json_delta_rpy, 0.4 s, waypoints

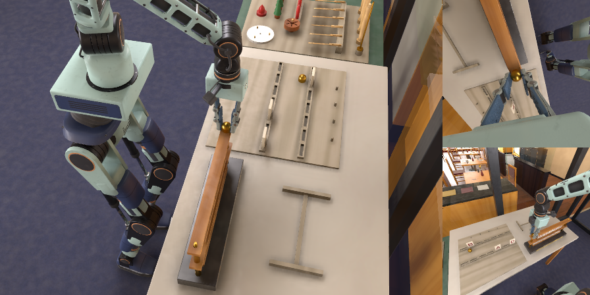R 395 -100 205, 0 1 -100, -100 6 0, 26. Base. Camera 565 -934 1145, -14 62 -77, 98 22 0

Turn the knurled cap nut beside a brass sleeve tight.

{"arm": {"position": {"x": 1.9, "y": -0.9, "z": -0.1}, "rotation": {"roll": 0.0, "pitch": 0.1, "yaw": -51.3}, "grip": 0.00}}
